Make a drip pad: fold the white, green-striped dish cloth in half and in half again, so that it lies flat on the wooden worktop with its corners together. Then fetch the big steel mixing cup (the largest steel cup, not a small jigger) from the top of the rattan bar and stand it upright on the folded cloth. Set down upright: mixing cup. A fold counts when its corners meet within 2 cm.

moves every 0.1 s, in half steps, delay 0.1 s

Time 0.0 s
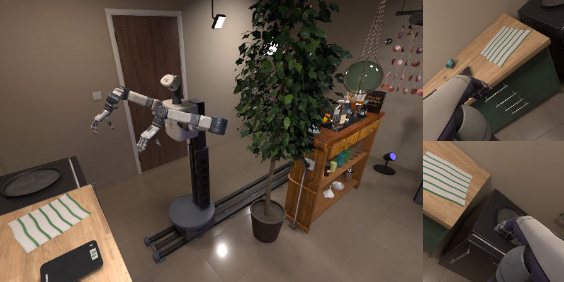C526 R316643590500600500419500442096t515488623i521606624m504606625r487607622l472604602e319604686 L406649536500600500581500558096t515512623i521394624m504394625r487393622l472396602e507617537

hold
Lm500502500
Li498500500m500519499r500511501l500502501
Li496500500m500544485r500542494l502524507
Li495500500m501555462r502563467l506554496
Lm502540457r503550448l507560468
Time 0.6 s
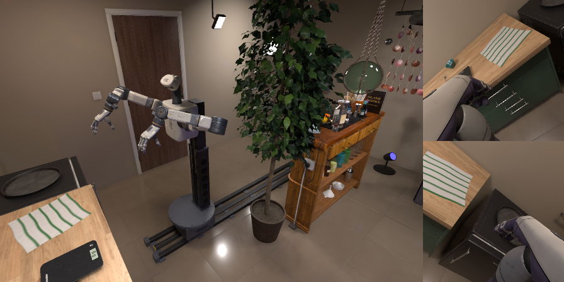C526 R316643590500600500419500442096t515488623i521606624m504606625r487607622l472604602e319604686 L406649536500600500581500558085t515512623i518395624m504429617r487424620l473412608e507617537

Li498500500m502517470l505538455
Ll501511465
Lm500501494l500500486
Lm500500495r500500498l500498495
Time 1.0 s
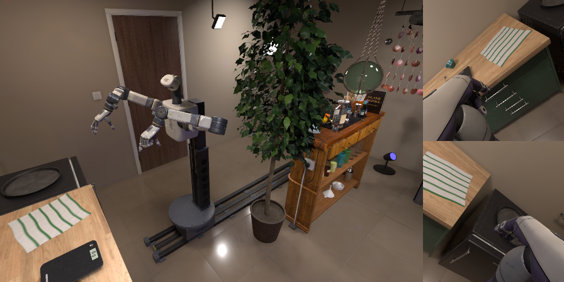C526 R316643590500600500419500442096t515488623i521606624m504606625r487607622l472604602e319604686 L406649536500600500581500558072t515512623i515395624m506457579r490461571l478462564e507617537

Rm500498500 Lr500499496l501499497
Ri498500500m500481499r500489501l500498501 Lr500499496
Ri496500500m500456485r500458494l502476507 Lr500500498
Ri495500500m502445462r502437467l506446496 Lr500500499
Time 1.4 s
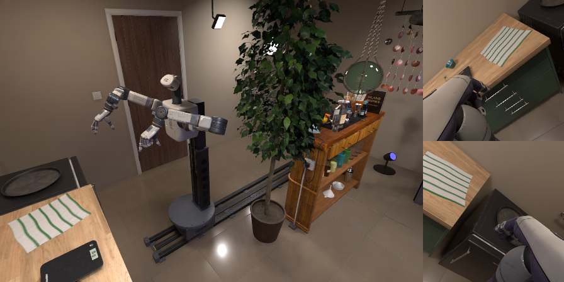C526 R316643590500600500419500442096t515488623i520606624m504593625r487599622l472602603e319604686 L406649536500600500581500558072t515512623i515394624m506457574r490460567l479461560e507617537

Rm502460457r503450448l507440468
Ri498500500m502483470l505462455
Rl501489465
Rm500499494l500500486
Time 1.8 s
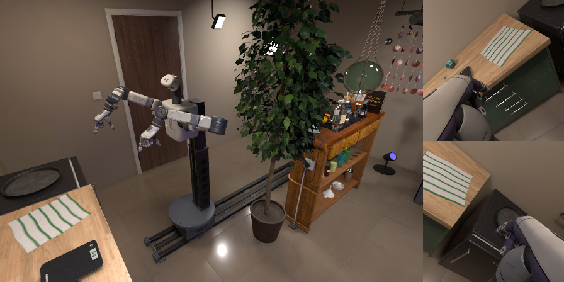C526 R316643590500600500419500442071t515488623i516604624m506544582r490539575l479538576e319604686 L406649536500600500581500558072t515512623i515394624m506457574r490460566l479461560e507617537

Rm500500495r500501495l500501494
B504500502
B513500507
B526501514
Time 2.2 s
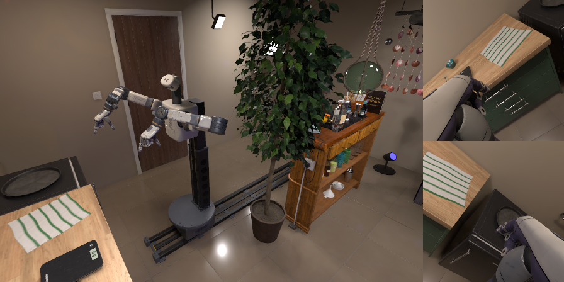C526 R316643589500600500419500441072t515488623i515605624m506543574r490540567l478539560e319604686 L406649536500600500581500559072t515512623i515394624m506457574r490460566l479461560e507617537

B539501520
B550500525
B558500529
B564499533
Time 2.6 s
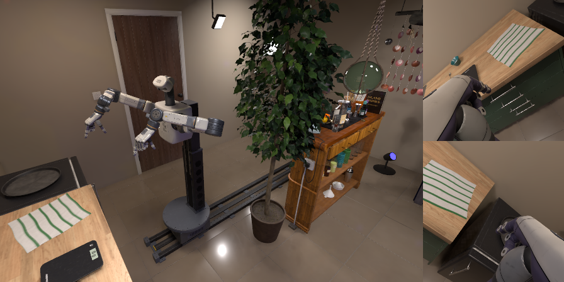C526 R307643571500600500423500437072t515488623i515605624m506543574r490540566l479539560e306604670 L400649523500600500577500564072t515512623i515394624m506457574r490460566l479461560e502618531

B565496534
B563495533
B558495530
B550494526
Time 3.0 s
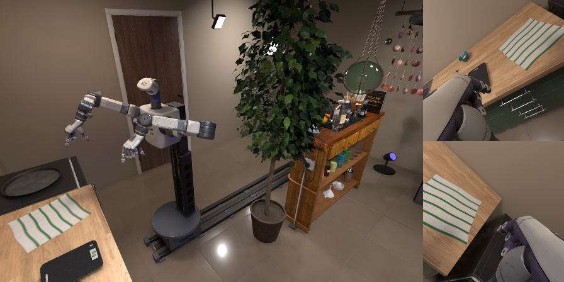C526 R293644542500600500429500429072t515488623i515606624m506543574r490540566l479539560e283604641 L391649504500600500571500571072t515512623i515394624m506457574r490460566l479461560e492618522

B541494522
B529495516
B516497509
hold
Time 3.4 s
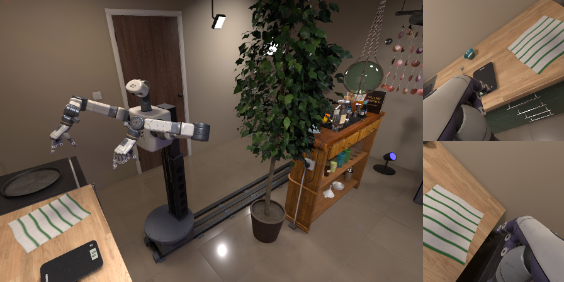C526 R286644525500600500434500425072t515488623i515606624m506543574r490540566l479539560e269604622 L385650493500600500566500575072t515512623i515394624m506457574r490460566l479461560e484617517

hold
hold
hold
hold
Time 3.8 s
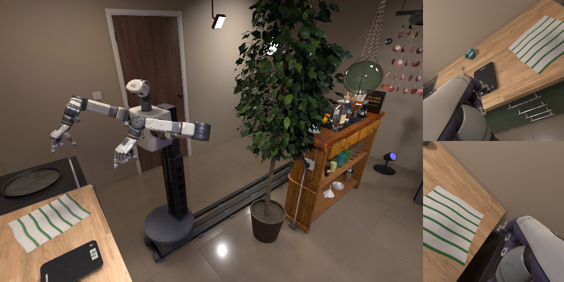C526 R287643526500600500434500425072t515488623i515606624m506543574r490540566l479539560e268604620 L386649494500600500566500575072t515512623i515394624m506457574r490460566l479461560e484617517

hold
hold
hold
hold
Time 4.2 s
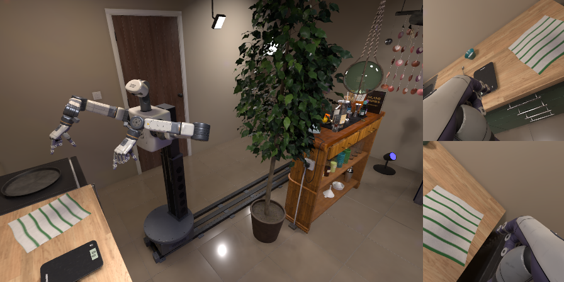C526 R286643526500600500434500425072t515488623i515606624m506543574r490540566l479539560e268604620 L386649493500600500566500575072t515512623i515394624m506457574r490460566l479461560e484617517

R500506500e500506500 L500508500e500508500
R499522498e500520500 L499520498e500520500
R499538498e500536500 L499536498e500536500
R500550500e498548501 L500550500e500548500
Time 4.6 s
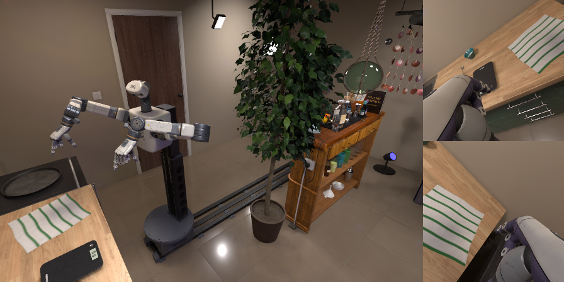C526 R286646526500600500434500425072t515488623i515606624m506543574r490540566l479539560e268605620 L386652493500600500566500575072t515512623i515394624m506457574r490460566l479461560e484619516

R500560500e497554499 L500560500e501558497
R500556500e498552501 L500556500e501554497
R500548500e500546500 L500548500e500548500
R500544500e500546500 L500546500e500546500
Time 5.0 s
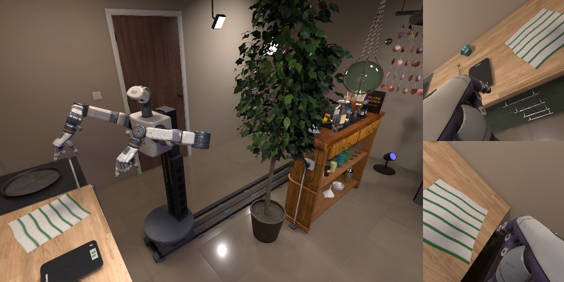C526 R286657526500600500434500425072t515488623i515606624m506543574r490540566l479539560e267615620 L386663493500600500566500575072t515512623i515394624m506457574r490460566l479461560e484629516

R500544500e500546500 L500544500e500544500
R500544500e500546500 L500544500e500544500
R500544500e500544500 L500544500e500544500
R500544500e500544500 L500544500e500544500
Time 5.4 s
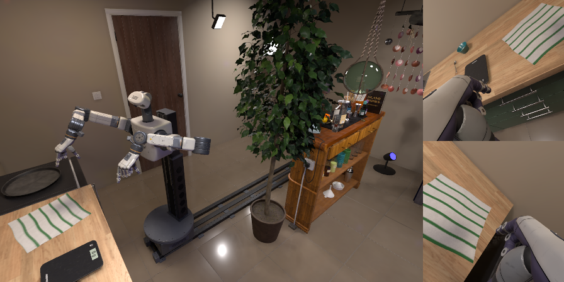C526 R286665526500600500434500425072t515488623i515606624m506543574r490540566l479539560e267624620 L386671493500600500566500575072t515512623i515394624m506457574r490460566l479461560e484638516

R500538500e501542502 L500538500e501540502
R500526500e503534501 L500526500e499530503
hold
R500502500
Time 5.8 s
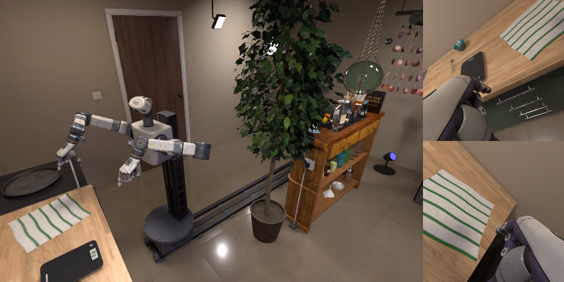C526 R286672526500600500434500425072t515488623i515606624m506543574r490540566l479539560e268632620 L386678493500600500566500575072t515512623i515394624m506457574r490460566l479461560e484646516

hold
hold
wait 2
R502502499
R507504497497502495500
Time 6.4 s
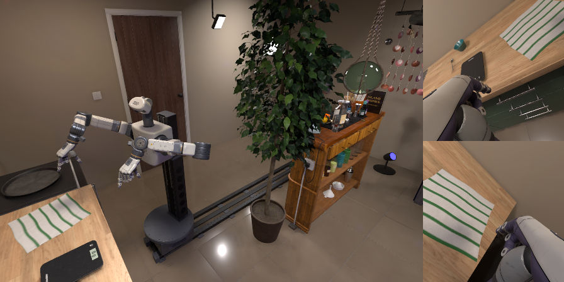C526 R286672526500600500434500425072t515488623i515606624m506543574r490540566l479539560e268632620 L386678493500600500566500575072t515512623i515394624m506457574r490460566l479461560e484646516

R516508492496502487500e500502500
R525514488494504478500e501502497
R534518484492508470500e501502497
R547520478492510460500e499504494
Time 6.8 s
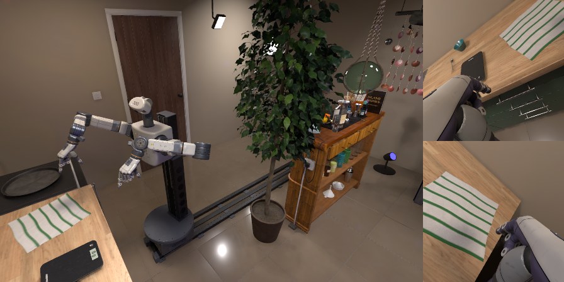C526 R289673524508600498433503426072t515488623i515606624m506543574r490540566l479539560e268633620 L386678493500600500566500575072t515512623i515394624m506457574r490460566l479461560e484646516

R556520473489514450500e499506494
R564516467487520440500e499506494
R570512465488526433500e500508491
R573504458490530423500e499510489
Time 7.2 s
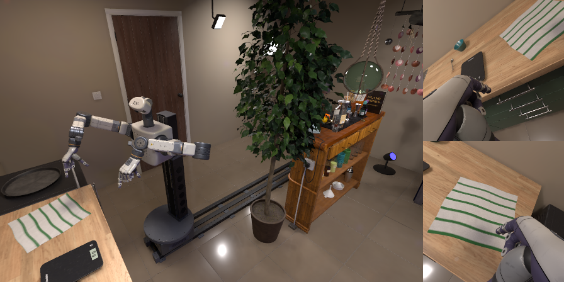C526 R299677520533594491430517431072t515488623i515606624m506543574r490540566l479539560e268634619 L386678493500600500566500575072t515512623i515394624m506457574r490460566l479461560e484646516

R573494454492536413500e499510489
R566482448493544406500e499512489
R553470444496552398500e499512489
R537462438501558391500e499514489
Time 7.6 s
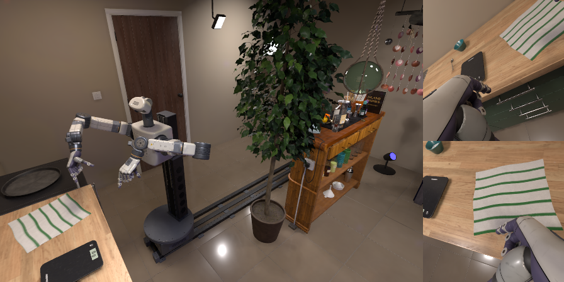C526 R316675509576558470436555446072t515488623i515606624m506543574r490540566l479539560e268635616 L386678493500600500566500575072t515512623i515394624m506457574r490460566l479461560e484646516

R514456431505564385500e500514487
R486454425508572377500e500514487
R455458424510576373500e498516487
R424468425511580370500e500516487
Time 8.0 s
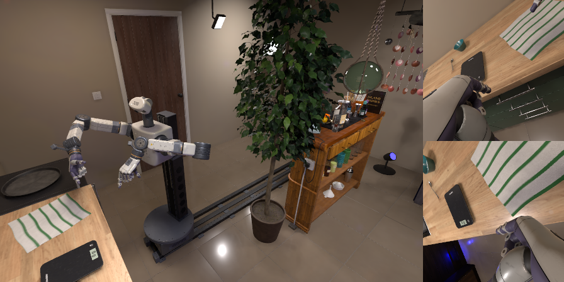C526 R320664495576497435477592468072t515488623i515606624m506543574r490540566l479539560e268638614 L386678493500600500566500575072t515512623i515394624m506457574r490460566l479461560e484646516

R396476430513582370500
R377474437509580371500
R369468448502574375500
R367472457498570379500
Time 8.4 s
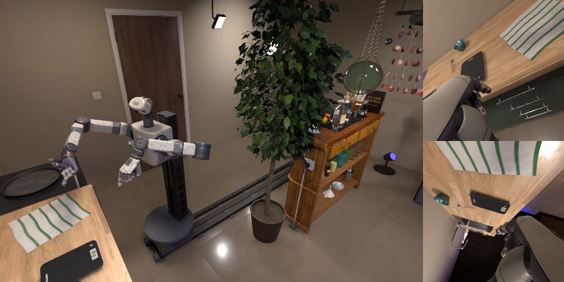C526 R299657480510462408543585469072t515488623i515606624m506543574r490540566l479539560e268641611 L386678493500600500566500575072t515512623i515394624m506457574r490460566l479461560e484646516

R364482470497568382500e504516480
R365500482496568385500
R372522497496568385500
R386538508495566387500
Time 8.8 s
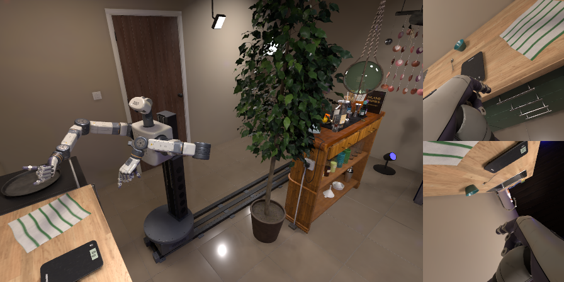C526 R274653474449476417572541444072t515488623i515606624m506543574r490540566l479539560e269644607 L386678493500600500566500575072t515512623i515394624m506457574r490460566l479461560e484646516

R401554516495564392500e506516484
R420564523495564396500e507518481
R438570528496562402500e507514483
R456574532497560406500e507512483
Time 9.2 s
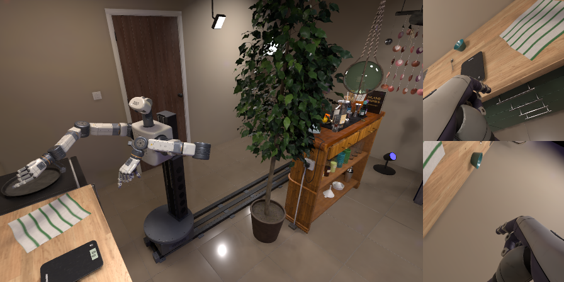C526 R249666478419534453545485412072t515488623i515606624m506543574r490540566l479539560e270647603 L386678493500600500566500575072t515512623i515394624m506457574r490460566l479461560e484646516

R473570533498556412500e507510486
R490570534501552418500e506512484
R499566531501548424500e505512487
R508558530503546432500e506510488
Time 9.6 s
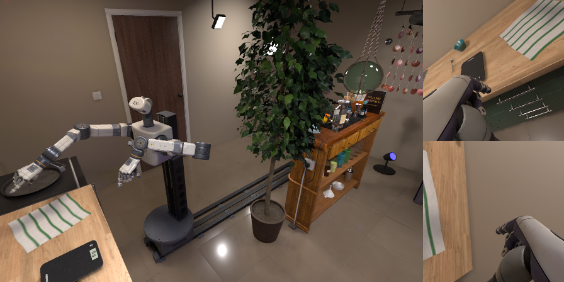C526 R243682485441578480494472404072t515488623i515606624m506543574r490540566l479539560e271649601 L386678493500600500566500575072t515512623i515394624m506457574r490460566l479461560e484646516

R515548526505540440500e506508488
R520540524505534446500e505508487
R522534518505530455500e506508488
R520526515504526463500e505506491
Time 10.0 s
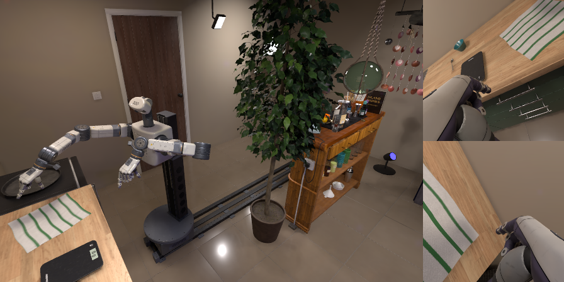C526 R246692491472596493461482410072t515488623i515606624m506543574r490540566l479539560e272651599 L386678493500600500566500575072t515512623i515394624m506457574r490460566l479461560e484646516

R519520511505520469500e505506496
R513514509504514476500e503504496
R510508506502508486500
R504504505501504493500
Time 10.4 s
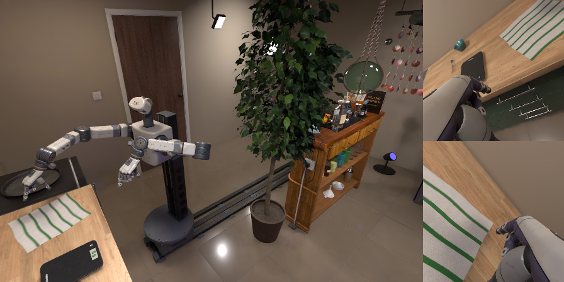C526 R251697494496600499444497417072t515488623i515606624m506543574r490540566l479539560e273652597 L386678493500600500566500575072t515512623i515394624m506457574r490460566l479461560e484646516

hold
R500500500
hold
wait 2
Le503484510
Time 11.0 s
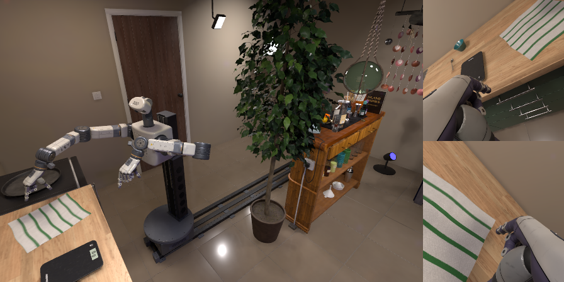C526 R252698494500600500442500419072t515488623i515606624m506543574r490540566l479539560e273653597 L386678493500600500566500575072t515512623i515394624m506457574r490460566l479461560e484646516

Le503472516
Rt500506502i500494502 L500506500t500494502i500506502e506474517
Rt500512501i500489501 L500528500t500488501i500511501e504500505
Rt500511501i500488501 L500558500i500512501
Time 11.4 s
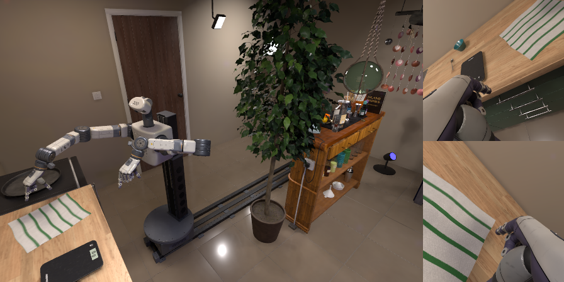C526 R252698494500600500442500419067t515491624i515602625m506543574r490540566l479539560e273653597 L386679493500600500566500575067t515509624i515398625m506457574r490460566l479461560e485642519

R499502498t500511500i500489500 L500588500t500489500i500511500
R499504498t500510500i500488500 L502608499t500489500i500512500e507574481
R499506498t500512500i500488500 L502620499t500488500i500512500e505592482
R500508500t500511500i500489500 L497612499t500488500i500511500e499586483
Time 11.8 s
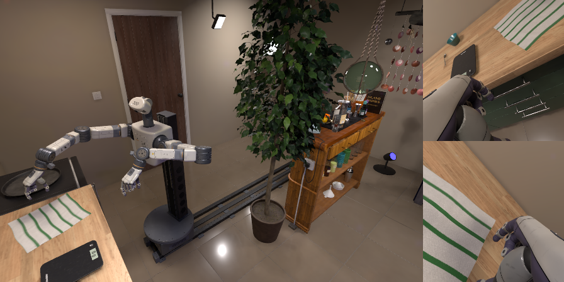C526 R252698494500600500442500419043t515506625i515585626m506543574r490540566l479539560e273653597 L386696493500600500566500575043t515494625i515415626m506457574r490460566l479461560e486652516

R499512498t500510500i500488500 L484584494t500490500i500512500
R498516496501502502500t500510500i500495500 L473552486500498500500t500490500i500505500
R496520495t500508500i500495500 L469536482500496500500i500505500
R497520495t500504499i500492499m500500499r500500499l500501499 L459526475499496498500t500496499i500508499m500500499r500500499l500500499
